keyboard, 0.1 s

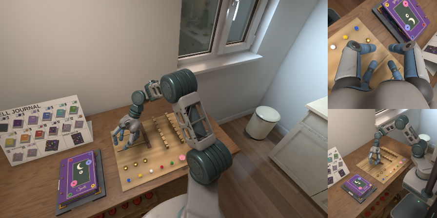R -211 664 448, -39 82 -41, -50 19 85, 52, tips 0 -36 157, 36 0 158, 0 36 157, -35 0 157. Base. Camera 794, 0 69 73, 100 0 0

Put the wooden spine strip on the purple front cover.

> d7 f3 w13 i3 q4 l2
